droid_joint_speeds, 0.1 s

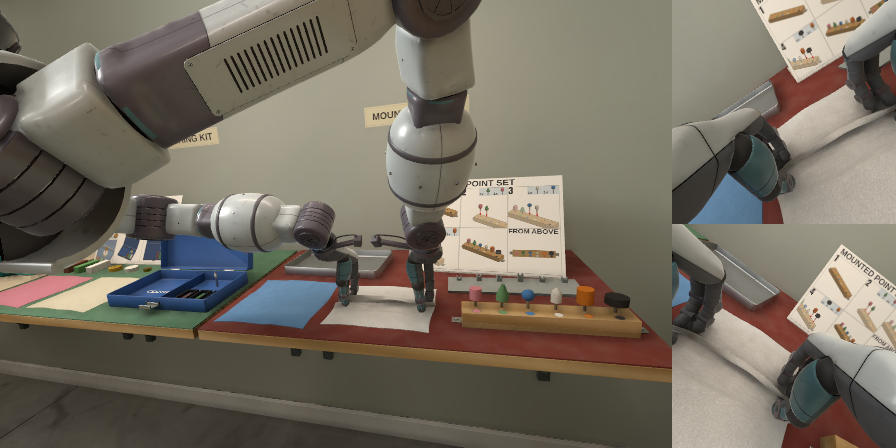R joints -18 123 -7 105 19 -10 104, 644 -552 21, 1 0 -100, 100 0 1, 20, tips 21 32 153, 30 79 154, 6 67 154. L joints 95 -9 -93 82 35 -88 93, 645 -359 21, 1 0 -100, -100 1 -1, 18, tips 21 -36 153, 30 -80 155, 6 -69 155. Torso joints 476. Base. Camera -203 -653 412, 92 33 -21, 32 -94 -9

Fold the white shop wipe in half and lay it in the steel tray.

[0.00, 0.00, 0.00, 0.00, 0.00, 0.00, 0.00, 1.00, 0.009, 0.088, -0.041, 0.000, -0.055, -0.021, 0.000, -0.026, -0.019, 0.00, 0.00, 0.00, 0.00, 0.00, 0.00, 0.00, 1.00, 0.012, -0.089, -0.031, 0.000, 0.054, -0.010, 0.000, 0.027, -0.012, 0.000, 0.000, 0.000, 0.00]
